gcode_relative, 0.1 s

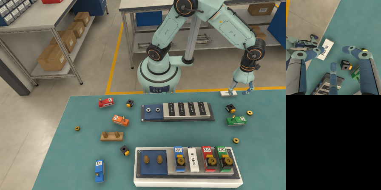R 248 405 62, 2 3 -100, 100 0 2, 55, tips 0 -36 146, 31 18 147, -31 18 147. Base. Camera 857 -22 758, -65 -8 -76, -3 100 -8

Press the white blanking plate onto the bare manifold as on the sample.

G91 G1 X0.4 Y-0.6 Z-5.5 A-0.2 B-0.2 C0.3 S55.1
